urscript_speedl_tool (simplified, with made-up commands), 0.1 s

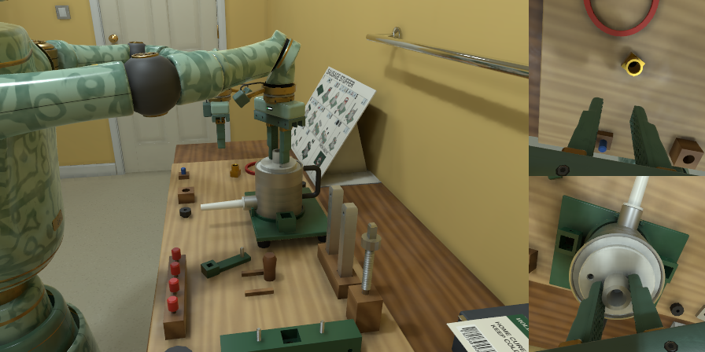R 28 310 833, 1 100 0, -63 1 78, 26. L -125 371 1112, -1 100 0, 14 0 -99, 30. Base. Camera 485, 0 39 92, 100 1 0

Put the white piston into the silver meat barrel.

right: speedl(in_tool([0.002, 0.004, 0.044, 0.00, 0.00, 0.00]), a=5)
right: rq_move(210)
left: speedl(in_tool([0.000, 0.000, 0.000, 0.00, 0.00, 0.00]), a=5)
left: rq_move(185)
set_base([0.000, 0.000, 0.00])
